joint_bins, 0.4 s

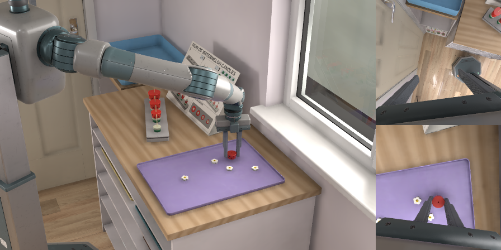R joints 74 59 -107 79 -93 58 -26, 588 -506 33, 0 0 -100, 75 -66 0, 38. L joints 24 100 -7 117 106 -100 26, 385 545 435, 0 0 -100, 0 -100 0, 128. Torso joints 883. Base. Camera -868 -1659 1238, 63 60 -50, 69 -73 -1

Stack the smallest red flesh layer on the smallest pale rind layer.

145 125 121 176 112 141 167 64 126 128 130 128 128 127 128 255 127 128 128 128
